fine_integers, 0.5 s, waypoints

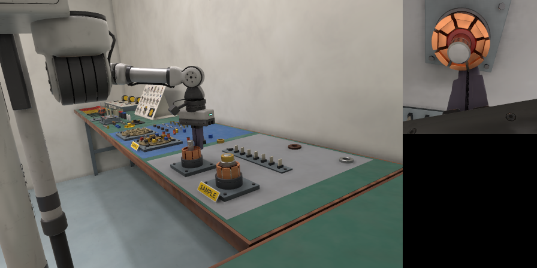R 563 194 63, -1 0 -100, -46 89 0, 1. Base. Camera 224 -599 305, 40 89 -23, 90 -42 -8
56347,19448,6307,7496,-30448,-17,114,0,0,0

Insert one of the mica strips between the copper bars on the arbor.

56434,19426,6307,7513,-30524,50,1214,-3,-1,0
